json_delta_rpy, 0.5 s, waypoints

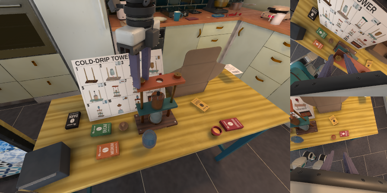R 344 -339 293, 21 2 -98, 7 -100 0, 39. L 458 67 277, -2 0 -100, 92 -40 -1, 43. Base. Head 8 46. Camera 150 11 522, 69 10 -72, 14 -99 0

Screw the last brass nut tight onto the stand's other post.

{"right": {"position": {"x": -0.3, "y": -0.1, "z": 0.1}}, "left": {"position": {"x": -0.5, "y": 0.3, "z": 0.8}, "rotation": {"roll": 0.1, "pitch": 0.1, "yaw": -12.1}, "grip": 0.14}, "head": {"pan": -0.1, "tilt": 0.0}}
